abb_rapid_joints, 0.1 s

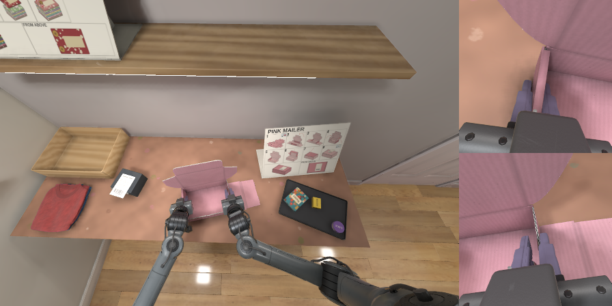R joints -3 14 -55 94 49 -36 14, 450 -75 68, 80 -2 -59, -3 -100 -1, 14. L joints -4 18 -35 94 16 -47 22, 484 152 31, 64 -2 -77, -5 -100 -1, 13. Torso joints 741. Base. Camera 224 -18 877, 48 -13 -87, -27 -96 0
T_ROB_R: MoveAbsJ [-2.9,13.9,-54.7,94.2,49.1,-35.7,13.7], vmax, fine, tool0;
T_ROB_R: g_MoveTo 14.5;
T_ROB_L: MoveAbsJ [-3.6,17.5,-34.7,93.7,16.5,-46.8,21.8], vmax, fine, tool0;
T_ROB_L: g_MoveTo 13.4;
Set_torso [741.0];
Set_base [0.0,0.0,0.0];

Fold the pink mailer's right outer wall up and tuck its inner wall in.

T_ROB_R: MoveAbsJ [-4.5,15.8,-53.9,101.8,51.2,-42.5,9.0], vmax, fine, tool0;
T_ROB_L: MoveAbsJ [-4.3,17.9,-36.8,92.2,20.1,-42.8,20.8], vmax, fine, tool0;
T_ROB_L: g_MoveTo 4.3;
Set_base [-0.1,0.0,0.0];
